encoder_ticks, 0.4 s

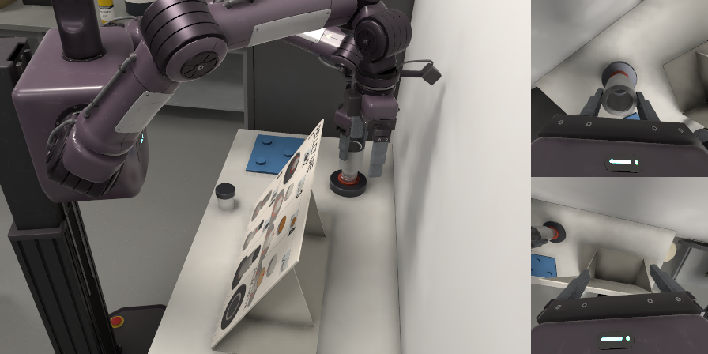R joints 145 15 -142 71 -84 58 123, 550 -219 323, 0 0 -100, 0 -100 0, 110. L joints 110 2 -126 52 -75 37 86, 625 82 115, 0 0 -100, -80 -60 0, 58. Torso joints 700. Base. Camera 289 -942 830, 9 79 -60, 99 -11 0
3698,2219,428,2857,1092,2713,3452,110,3302,2067,615,2634,1200,2472,3022,58,700,0,0,2048

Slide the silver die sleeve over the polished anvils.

3698,2220,429,2859,1093,2712,3453,110,3281,2076,623,2645,1215,2447,3034,46,701,0,0,2048
